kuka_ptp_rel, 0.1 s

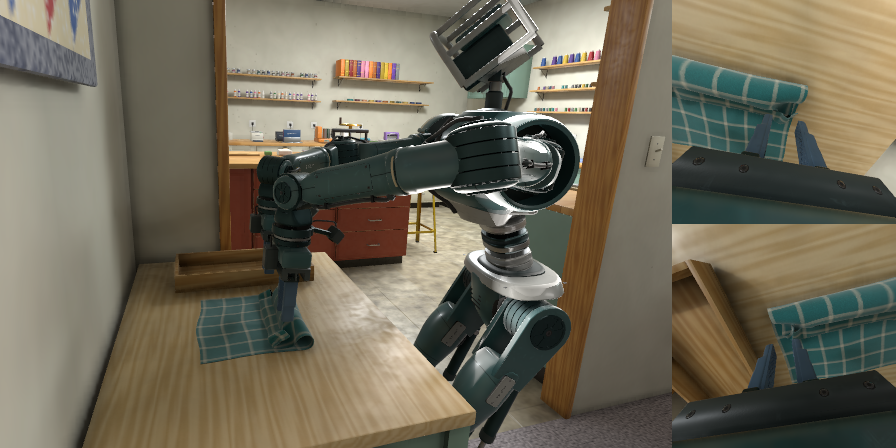R joints 84 -7 -89 52 -99 85 -130, 539 80 916, 7 2 -100, -17 99 1, 24. L joints 101 51 -114 95 -89 72 -127, 501 288 911, 8 2 -100, -18 98 1, 33. Torso joints 392. Base. Camera 503 987 1245, -12 -96 -25, -99 11 4

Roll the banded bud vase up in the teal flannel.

R: PTP_REL {A1 0.79, A2 4.56, A3 0.44, A4 7.44, A5 0.74, A6 1.56, A7 2.72}
L: PTP_REL {A1 -0.20, A2 -1.47, A3 0.50, A4 2.32, A5 0.45, A6 0.70, A7 3.58}
L: GRIP(64.3)
